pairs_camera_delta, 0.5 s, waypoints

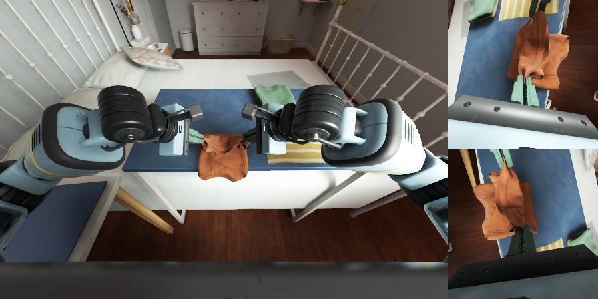R 68 -34 435, -41 11 91, 1 -99 12, 4. L -75 -31 433, 41 11 90, 0 99 -13, 4. Base. Head 0 52. Camera 1229, 0 -62 -78

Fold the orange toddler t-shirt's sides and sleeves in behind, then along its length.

R: position x=-3 y=+41 z=+14 rotation rx=+8.2 ry=+0.0 rz=+0.1 grip=+1 | L: position x=+1 y=+40 z=+14 rotation rx=+7.9 ry=+0.0 rz=+0.0 grip=+1 | base forward=+0 left=+0 turn_left=+0.0
